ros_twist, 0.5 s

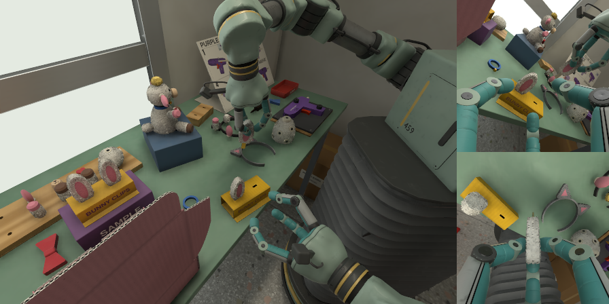R 513 -37 191, -18 -12 -98, -52 -83 19, 13, tips 0 -14 146, 14 8 146, -12 7 147. L 484 173 132, 59 -80 -14, -17 -29 94, 56, tips 0 36 146, 31 -18 147, -31 -18 146. Base. Camera 574 430 516, -1 -75 -66, -100 0 2

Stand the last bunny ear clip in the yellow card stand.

right_twist: {linear: {x: -0.039, y: 0.083, z: -0.069}, angular: {x: 0.19, y: 0.21, z: 0.85}}
right_gripper: {position: 0.000}
right_thumb: {thumb_x: 0.000, thumb_y: 0.003, thumb_z: -0.001}
right_index: {index_x: 0.000, index_y: 0.000, index_z: 0.000}
right_middle: {middle_x: -0.002, middle_y: -0.003, middle_z: -0.001}
left_twist: {linear: {x: 0.000, y: 0.000, z: 0.000}, angular: {x: 0.00, y: 0.00, z: 0.00}}
left_gripper: {position: 0.056}
left_thumb: {thumb_x: 0.000, thumb_y: 0.000, thumb_z: 0.000}
left_index: {index_x: 0.000, index_y: 0.000, index_z: 0.000}
left_middle: {middle_x: 0.000, middle_y: 0.000, middle_z: 0.000}
cmd_vel: {linear: {x: 0.000, y: 0.000}, angular: {z: 0.000}}
